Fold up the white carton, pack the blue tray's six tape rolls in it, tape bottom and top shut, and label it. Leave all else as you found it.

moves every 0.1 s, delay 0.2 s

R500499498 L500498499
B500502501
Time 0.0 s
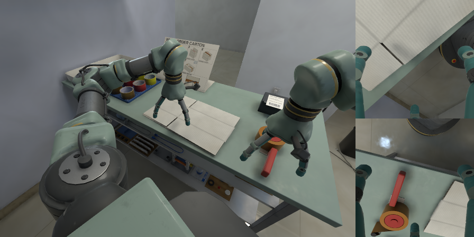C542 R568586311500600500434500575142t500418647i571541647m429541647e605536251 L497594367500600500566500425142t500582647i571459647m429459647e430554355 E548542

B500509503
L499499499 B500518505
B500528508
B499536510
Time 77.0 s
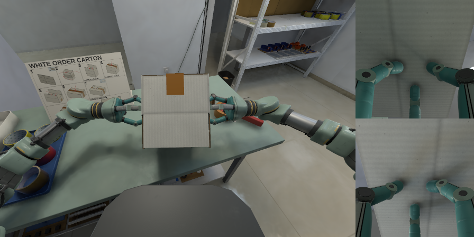C546 R525585347400500498502510400043t500470647i526515646m474515646e622574289 L471585345600500502498490600044t500530646i526485646m474485646e379591282 E500546

R494500497468500500500 L504502498468501499500i499499501
R494501497468500500500i500502501m499501501 L504501498468501499500
R493501497468500500500t500499500e497491507 L504502498468501499500m499499501
R493501497468500500500i501502501 L504502498468501499500i499499501
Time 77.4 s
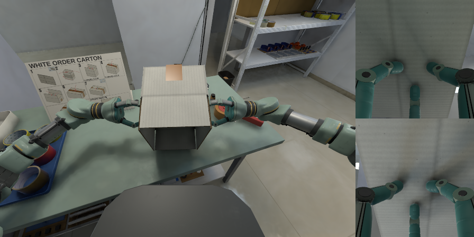C546 R525586346400500499501479402043t500470647i526515646m474514646e623573290 L471585346600500501499521598044t500530646i526485646m474486646e378589282 E500546

R493502496468500500500 L503503498468501500500
R493502497468500499500 L504502498468501500500
R493502497468500500500m499502501 L504503499468500500500m500498501
R494502497468500500500 L504503499467500499500
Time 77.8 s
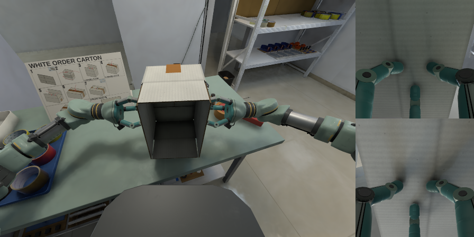C546 R524587346400499499501443418043t500470647i526515646m474514646e623569291 L470587346600500501499557582044t500530646i526485647m474486646e377586283 E500546

R494503497468501500500 L504503499468500500500t500499500
R493503497468501500500i501502502 L504503498468501500500m500498501
R493504497468500500500 L504505498468501500500
R493506497468500500500 L504506498468501500500
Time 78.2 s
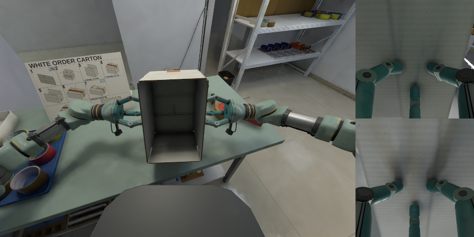C546 R524588346400499500501420439043t500470647i526515646m474514646e623568291 L470588346600500501500580560044t500530647i526485647m474485647e377585283 E500546

R493506497468500500500 L504508498468501500500
R493507497468500500500i502503502 L504509498468501500500
R493509497468500500500t500501500m499502502 L504511498468501500500t500501500
R494512497467500500500 L504513498468501500500i500498501
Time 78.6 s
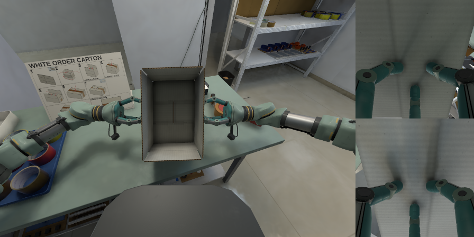C546 R523591346400499500501403475044t500470647i525515647m474515647e622566292 L469590346600500500500597525044t500530646i525485647m473485647e377583284 E500546

R493516497468501500500i502503501e492499509 L504516498468501500500m501498501
R493520497468501500500m498502501 L505520498468501501500i501498501
R494526497468500500500 L505526498468501501500m501497501
R494531498468499500500 L505532498468500501500
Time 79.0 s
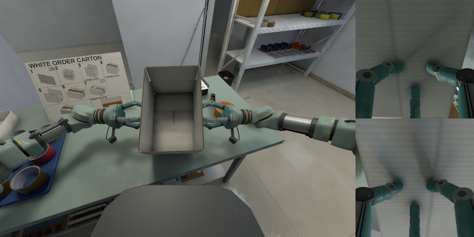C546 R523595345400499501501401510043t500470647i526515647m475515647e621566294 L469595346600499499500599490044t500530646i525485647m474485647e377583285 E500546

R494536498472499500500 L506536498473500500500
R494537498478499500500i502502501 L506538498478500500500
R494533498 L506534498486501500500
R494526498493499499500t500499500 L506527498
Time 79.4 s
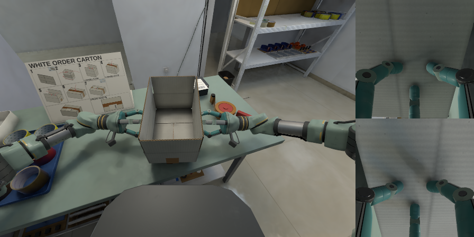C546 R523604345400499502501408539043t500471647i526515647m474515647e618568296 L469604346600500499500592461045t500530646i526485647m474485647e379585285 E500546

R495516498i503502501 L506516497t500499500
Rm498502500 Li500499500
R494502497500500500500 L506502497
Lm500498500
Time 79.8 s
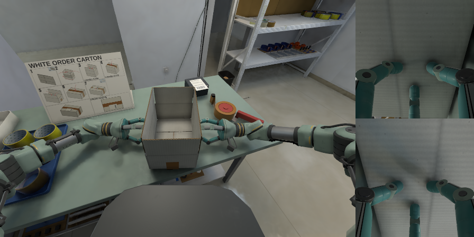C546 R523614345400500501501413550044t500470647i526515646m474515647e615573297 L469614346600500499500586450045t500530646i526485647m474485647e381589286 E500546

R495498498 Lm500499500
L506498498t500501500
R501496499m497500501 L501496498
R510493499 L491493498m500499501
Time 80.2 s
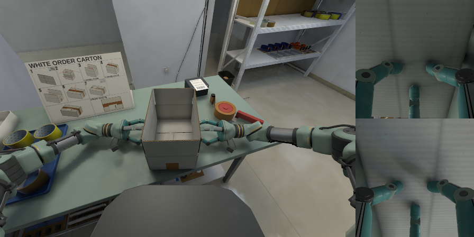C546 R523615345400500502501413550044t500470646i526516646m474516646e615574297 L469615346600500499500586450044t500529646i526484646m474484646e382590286 E500546

R519488499i502501501 L482488498t500501501i501500501
R526483499i500499500m500500501 L473482499i500501500m500500501
R524482498i499498500m502499500 L476482499m500501500
Ri498498499 L485487499t500499500
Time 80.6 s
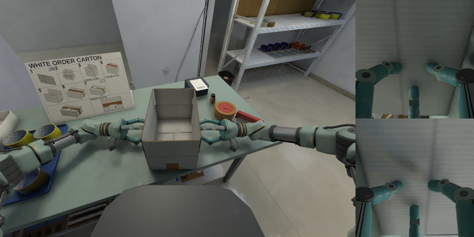C546 R526613345400500501501413550047t500470647i528517647m472516647e616573296 L466613346600500499500586450046t500531647i527484647m474483647e381589286 E500546

R507493499 L493493499m500501499
hold
hold
hold
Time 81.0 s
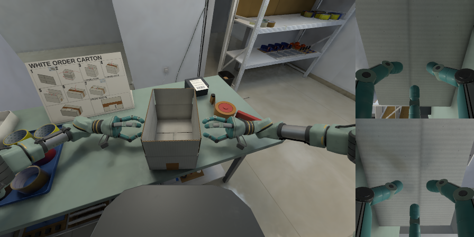C546 R531609345400500502501413550044t500470647i526515647m474515647e620570294 L461609346600500499499586450045t500530647i526485647m474485647e378585284 E500546

L492482498503501501500t500495500i496502500m503502500
L484469497506503501500t500494500m504503500
L476468494515507502500t500494500i496502500
L474480491523512503500t500496500i496503500m504502500
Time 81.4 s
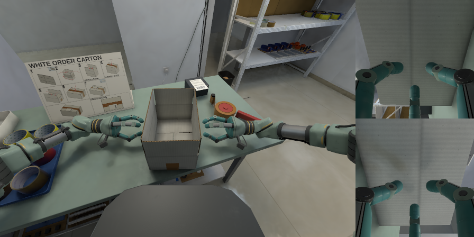C546 R531609345400500501501413550044t500470647i526515646m474515647e620570294 L459605346600500498499588452039t500526647i524486647m476486647e376583284 E500546

L474492489530515504500t500496499i497502499m503502499
L475498488533517505500t500488495i486508494m514508494
L475499488534517505500t500497499i496502499m503502499
L475499487534517505500t500493497i491505496m509505496
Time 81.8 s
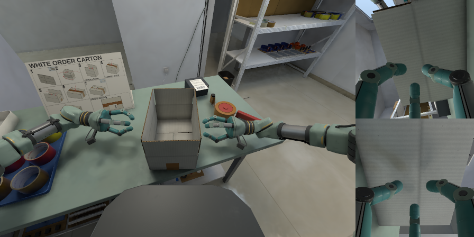C546 R531609345400500501501413550044t500470647i526515646m474515647e620570294 L450601343599507485490597479025t500519646i518490645m482490645e375579285 E500546

L475499487535517505500t500506502i505497503m495497503
L475500487535518505500t500506502i505497503
L475500487535518505500
L475500487534518505500
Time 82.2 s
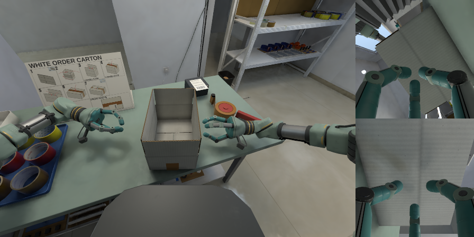C546 R531609345400500501501413550044t500470647i526515646m474515647e620570294 L442602338594521472485597520022t500519645i516491645m484491645e375575287 E500546

L475499486534517505500
L476499486534517505500
L476499485534517505500
L476500485534518505500
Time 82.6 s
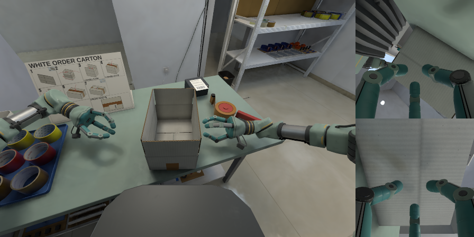C546 R531609345400500501501413550044t500470647i526515646m474515647e620570294 L433603334586538466487581557028t500522646i519489647m481489646e372569285 E500546

L475499485535518505500
L476499486535518505500
L476499486535517505500
L476500486534517505500
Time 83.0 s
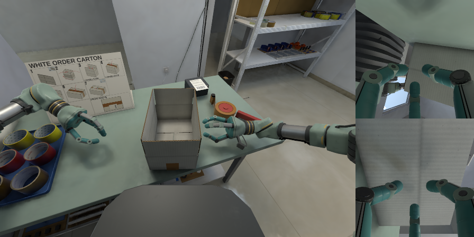C546 R531609345400500501501413550044t500470647i526515646m474515647e620570294 L425604330577555468498553585028t500522647i519489647m481489646e368565279 E500546

L475500485532519505500
L474500485530521505500
L473500485526525506500
L472500484522529507500
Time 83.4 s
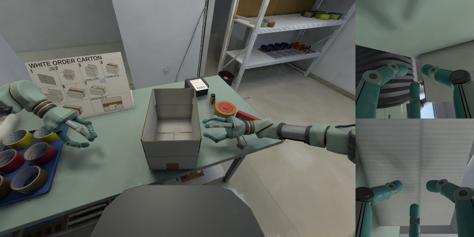C546 R531609345400500501501413550044t500470647i526515646m474515647e620570294 L418604327569568475512523597028t500522647i519489647m481489646e364561273 E500546

L472501484518532508500
L472501484517534508500
L472501484516534508500
L472500484517534508500
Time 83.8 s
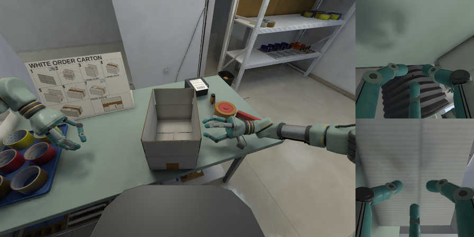C546 R531609345400500501501413550044t500470647i526515646m474515647e620570294 L407605321554580473546499589028t500522647i519489647m481489646e361557268 E500546

L471500483516534509500
L472500483517534509500
L471501483517534509500
L471501483517534508500
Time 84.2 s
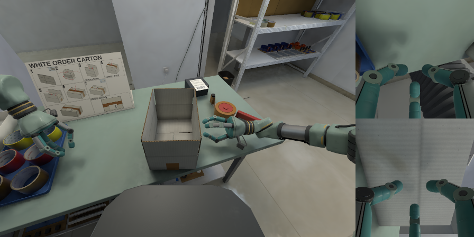C546 R531609345400500501501413550044t500470647i526515646m474515647e620570294 L397606317535589472576491565028t500522647i519489647m481489646e359554264 E500546

L471501483516534508500
L472501483516534508500
L472501483516534509500
L472501482517534509500
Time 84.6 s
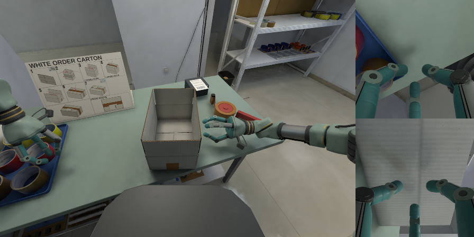C546 R531609345400500501501413550044t500470647i526515646m474515647e620570294 L387607312518596480595489530028t500522647i519489647m481489646e357551256 E500546

L471501482517534509500
L473501483516532508500
L480500487512524506500
hold
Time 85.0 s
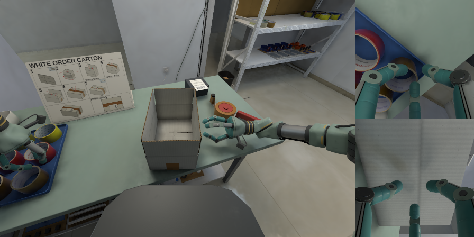C546 R531609345400500501501413550044t500470647i526515646m474515647e620570294 L377608307503600494600496491028t500522647i519489647m481489646e355550243 E500546

R501499499
hold
hold
hold
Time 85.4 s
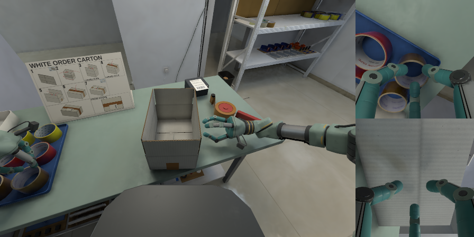C546 R531609345400500501501413550044t500470647i526515646m474515647e620570294 L374608306500600500598500479028t500522647i519489647m481489646e354550238 E500546

hold
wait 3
L501510502
L501522505i499501500
L501530507t500495498i493504497m506503498
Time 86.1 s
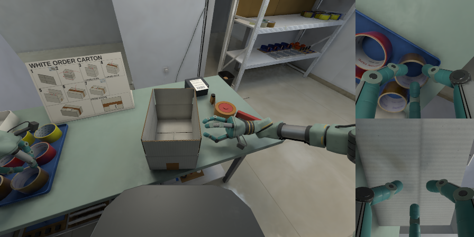C546 R531609345400500501501413550044t500470647i526515646m474515647e620570294 L374608306500600500598500480028t500522647i519489647m481489646e354550238 E500546

L500530507t500498500i499501500m501501500
L500527504500500500500t500494498i492505497m508504497
L500522501t500499501i499500501m501500501
L501515499t500497501i498501501m502501501
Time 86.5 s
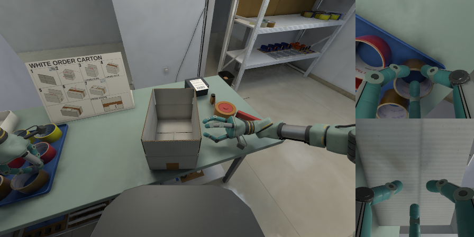C546 R531609345400500501501413550044t500470647i526515646m474515647e620570294 L374618308500600500598500480021t500519646i515491646m484491646e355551241 E500546

Li499501502m501501502
Lt500496501i497502501m503502501
Lt500495500i496503500m504502500
Lt500495500i496502500m505503500
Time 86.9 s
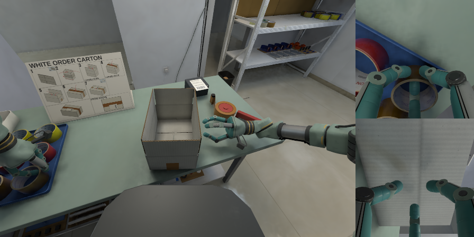C546 R531609345400500501501413550044t500470647i526515646m474515647e620570294 L374623308500600500598500480016t500516647i513492647m486492646e355551241 E500546

Lt500493496i491505495m509505495
Lt500484491i479512486m520512486
L500496499t500486492
L501485499t500485492i479510486m522512484
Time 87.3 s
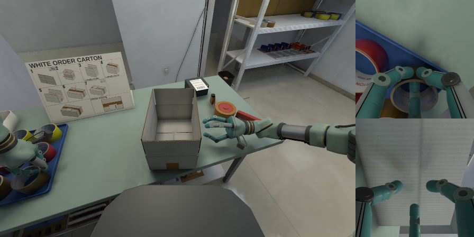C546 R531609345400500501501413550044t500470647i526515646m474515647e620570294 L374623308500600500598500480004t500510645i508496646m490495646e355551241 E500546

L502470500500499500500t500484490i478510483m525513481
L509451501500497500500
L518437503500495500500t500486491i479509484m525512482
L534433507500490500500i479509485
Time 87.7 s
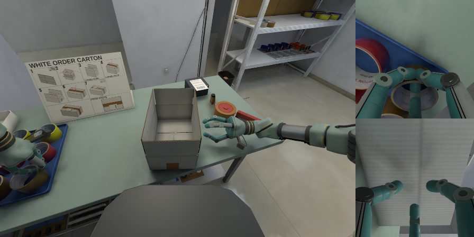C546 R531609345400500501501413550044t500470647i526515646m474515647e620570294 L375620308500600500598500480000t500508644i506498645m491496646e355551241 E500546

L548435510500485500500
Re499500501 L558441512499482500500e508489549
L563445513499481500500i478509484m525513481
L566449514499481500500
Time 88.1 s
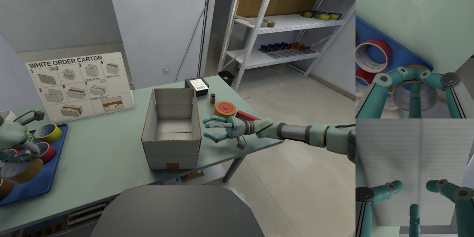C546 R531609345400500501501413550044t500470647i526515646m474515647e620570294 L383600310500600500599500489000t500507644i506498645m491496646e355550246 E500546

L569453514500481500500
L572458515500481500500
L575462515500481500500
L576465516500481500500
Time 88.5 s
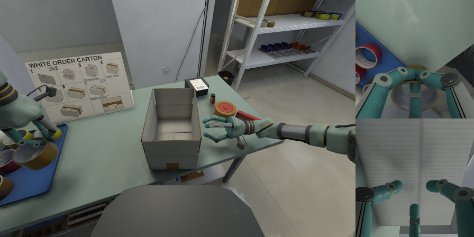C546 R531609345400500501501413550044t500470647i526515646m474515647e620570294 L403583315500600500599500510000t500507644i506498645m491496646e359544264 E500546

L577469516500481500500i477508484m526512480
L578474516500481500500
L580481516500482499500
L581488517500483499500
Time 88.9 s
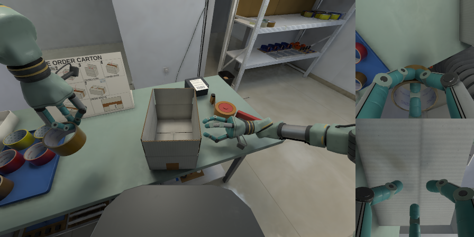C546 R531609345400500501501413550044t500470647i526515646m474515647e620569294 L430571321500600500594500533000t500507644i506498645m491495646e376537291 E500546

L582494517500483499500
L582497517500483500500e571492548
L582499517500484500500e572491541
L582500517500485500500t499486492i476507484m527513480
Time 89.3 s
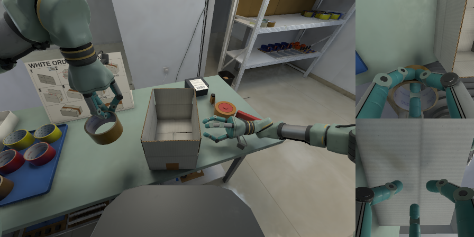C546 R531609345400500501501413550044t500470647i526515646m474515647e620569294 L456567327500600500586500551000t500507644i506498645m491495646e397534310 E500546

L582501517501486499500
L582501517501486499500
L577502516501487499500t499487492m526512481
L556501511501490500500t499487492i477506484m525512481
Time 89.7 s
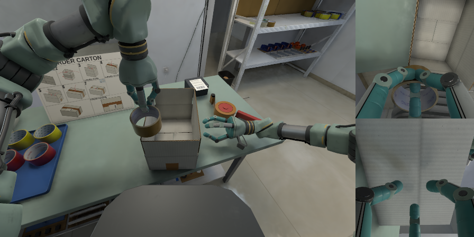C546 R531609345400500501501413550044t500470647i526515646m474515647e620569294 L483568332500600499576501564000t500507644i506498645m491495646e421532320 E500546

Lt499488493i478506485m525512482
hold
hold
Lt499489494i478505486
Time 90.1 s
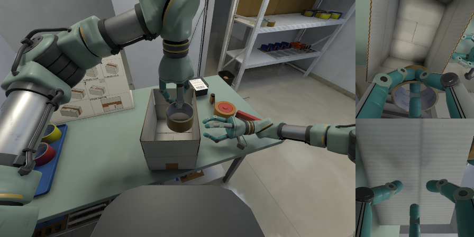C546 R530609345400499501501413550044t500470647i526515646m474515647e619569293 L500568336499600500569501572000t500507644i506497645m491495646e434531323 E500546

L499499499500500499500t499489494m524511483
L500509499498501499500t499489494
L500527499494501498500t499489494i479505487e499530505
L499546498493501498500t499490494i479504487
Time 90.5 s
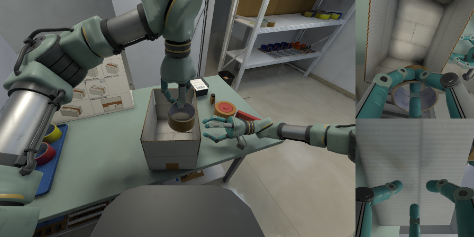C546 R531609345400500501501413550044t500470647i526515646m474515647e620569294 L500568336500600500569500572000t500507644i506497645m491495646e435532323 E500546

L498560498t499490494i480504487m523511483
L499564498t499491495m523510484
L501563498
L503560497
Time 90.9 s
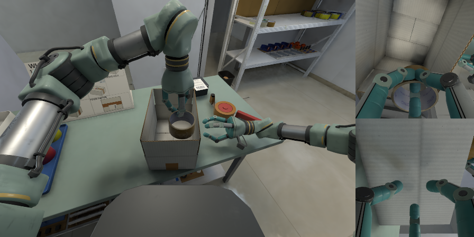C546 R531609345400500501501413550044t500470647i526515646m474515647e619569294 L500583336501600494570504571000t500507644i506497645m491495646e434546324 E500546

L503558497e500547497
L503555497
L501553498
L501547497
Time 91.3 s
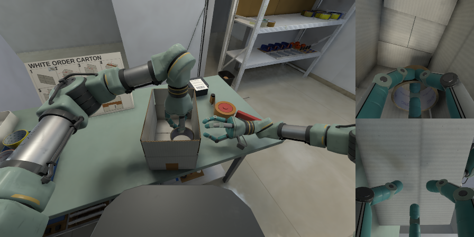C546 R531609345400500501501413550044t500470647i526515646m474515647e619569294 L501603335502600493570504572000t500507644i506497645m491495646e434561324 E500546

L502540496
L504530494t499491495i480503488
L506521492t499492495m524511483
L505512492t499496498i490502495m513506493
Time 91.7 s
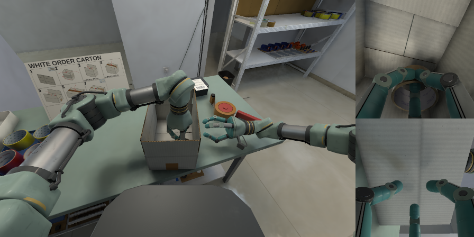C546 R531609345400500501501413550044t500470647i526515646m474515647e620569294 L502617335501600493570504571000t500507644i506497645m491495646e434569323 E500546

L503506495t500500501i500501500m501500500
Lt500501500i501499500m499499500
L500500498t500502500i502498500m498499500
Lt500504499i503498499m497498499
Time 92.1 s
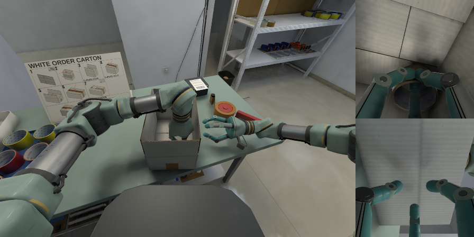C546 R531609345400500501501413550044t500470647i526515646m474515647e619569294 L504622333501600493570504572002t500508645i507497645m490495646e435573322 E500546

Li503498500
Lt500503500
Li501499500
L499491499t500507501i507495501m495497501
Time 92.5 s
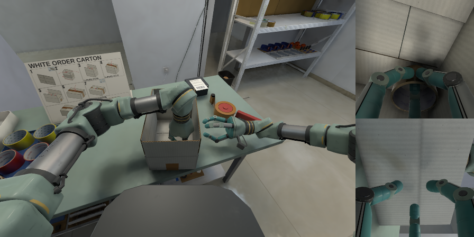C546 R531609345400500501501413550044t500470647i526515646m474515647e619569294 L504623333502600493570504572010t500512644i510495645m487493646e435573322 E500546

L498478500t500508501i507495501
L497461502t500507501i507496501
L495446506t500504501i504498501e500464507
L493436508m499499500e500457507
